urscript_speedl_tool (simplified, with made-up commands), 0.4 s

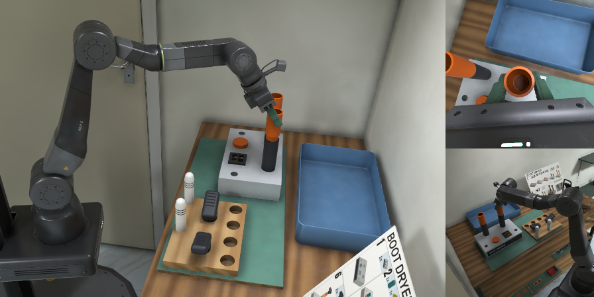R 183 614 1103, 53 84 10, 18 0 -98, 43. Base. Camera 1673, 3 55 83, 100 -5 0

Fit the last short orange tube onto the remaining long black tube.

speedl(in_tool([-0.020, 0.000, 0.030, 0.00, 0.00, 0.00]), a=5)
rq_move(174)
set_base([0.000, 0.000, 0.000])
